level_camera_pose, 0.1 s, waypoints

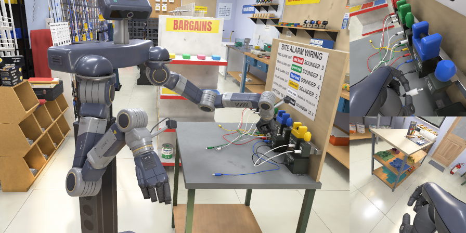R -5 478 669, 25 97 8, 32 0 -95, 8, tips 17 30 106, 18 63 108, 7 44 74, -10 40 66, -21 39 60. L 511 542 1298, 41 90 -16, 11 -22 -97, 0, tips 17 -35 107, 21 -55 109, 7 -45 63, -10 -43 55, -22 -42 50. Base. Camera 661, 2 33 94, 100 -5 0
R499619417525597508532500405008t500500500i500500500m500500500r500500500l500500500 L628635575541590484511478403000t500500500i500500500m500500500r500500500l500500500 B500500500

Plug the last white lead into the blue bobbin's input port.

R499619417525597508531500405009i500501500l501500499 L628635575531594483516477404001t501490495i500511494l501500501 B500499500
